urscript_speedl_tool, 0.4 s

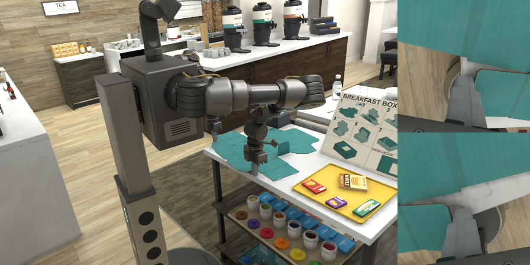R 174 704 1099, -3 100 6, 41 6 -91, 0. L 20 703 1446, 2 100 -6, 40 -7 -91, 0. Base. Camera 719, -4 41 91, 99 10 0

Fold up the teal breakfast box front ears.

speedl(in_tool([0.000, -0.041, -0.060, 0.78, 0.00, 0.00]), a=5) # right
rq_move(255) # right
speedl(in_tool([0.000, 0.041, -0.059, -0.77, 0.00, 0.00]), a=5) # left
rq_move(254) # left
set_base([0.000, 0.000, 0.000])
